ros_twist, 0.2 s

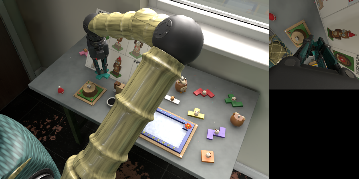R 653 78 906, 1 0 -100, 75 -66 0, 16. Base. Camera 33 -471 1709, 56 33 -76, 51 -86 0

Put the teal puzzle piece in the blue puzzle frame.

twist: {linear: {x: -0.043, y: -0.271, z: 0.000}, angular: {x: -0.02, y: -0.02, z: -0.90}}
gripper: {position: 0.000}
cmd_vel: {linear: {x: 0.000, y: 0.000}, angular: {z: 0.00}}
